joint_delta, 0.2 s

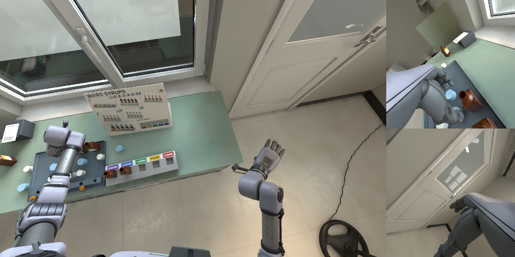R joints -26 7 135 139 58 -140, 390 -304 244, 37 -38 -85, 75 -42 52, 96, tips 15 -12 123, 26 105 124, 5 106 125, -16 106 122, -40 102 103. L joints 0 42 71 6 -82 102, 335 693 141, 0 0 -100, 30 -95 0, 58, tips 15 -11 125, 24 -83 125, 5 -83 125, -11 -40 66, -27 -38 59. Torso joints 609. Base. Camera 216 6 916, 36 4 -93, 10 -99 0

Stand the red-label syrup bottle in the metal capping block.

R500501500501501500500t500500500 L566465390455557473500t500500500i500500500m500500500r500499500l500500500 B500500500
